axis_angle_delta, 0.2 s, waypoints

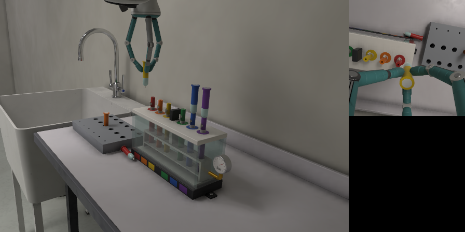R 535 -313 279, 2 -2 -100, 57 82 -1, 11, tips 0 -11 198, 11 6 199, -11 6 199. Base. Camera -109 -895 411, 77 56 -30, 60 -80 5

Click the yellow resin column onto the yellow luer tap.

position: -0.9 -6.7 1.0; rotation: -0.99 0.16 -0.05 0.6; gripper: 0.0; thumb: 0.0 1.4 -0.5; index: -2.1 -1.2 -1.0; middle: 2.1 -1.2 -0.9
base: 0.0 0.0 0.0
